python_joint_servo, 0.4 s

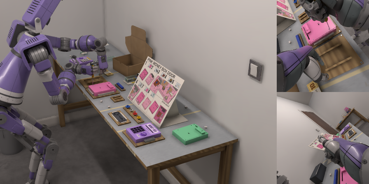R joints 45 0 -55 101 95 99 -25, 507 -53 158, 99 -10 2, -10 -99 11, 0, tips 66 94 80, 23 44 59, 6 42 50, -12 41 47. L joints 95 19 -63 81 63 -101 -32, 530 81 68, -5 57 -82, -8 82 57, 18, tips 15 -24 124, 15 -70 125, 7 -43 74, -10 -40 66. Torso joints 375. Base. Camera -324 -2287 1122, 40 81 -44, 90 -44 0
right.servo_j([0.786, -0.003, -0.956, 1.770, 1.652, 1.720, -0.436])
right.gripper.move(0.000)
right.move_thumb(0.066, 0.094, 0.080)
right.move_index(0.023, 0.044, 0.059)
right.move_middle(0.006, 0.042, 0.050)
right.move_ring(-0.012, 0.041, 0.047)
left.servo_j([1.653, 0.324, -1.091, 1.407, 1.102, -1.765, -0.551])
left.gripper.move(0.018)
left.move_thumb(0.015, -0.024, 0.124)
left.move_index(0.015, -0.070, 0.125)
left.move_middle(0.007, -0.043, 0.074)
left.move_ring(-0.010, -0.040, 0.066)
torso.move(0.375)
base.move(0.000, 0.000, 0.000)

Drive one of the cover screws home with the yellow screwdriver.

right.servo_j([0.792, -0.029, -0.947, 1.713, 1.624, 1.751, -0.380])
right.move_thumb(0.065, 0.095, 0.080)
right.move_index(0.023, 0.048, 0.056)
right.move_middle(0.005, 0.047, 0.052)
right.move_ring(-0.013, 0.044, 0.047)
left.servo_j([1.654, 0.323, -1.091, 1.403, 1.103, -1.763, -0.554])
left.move_index(0.015, -0.069, 0.125)
left.move_middle(0.007, -0.043, 0.075)
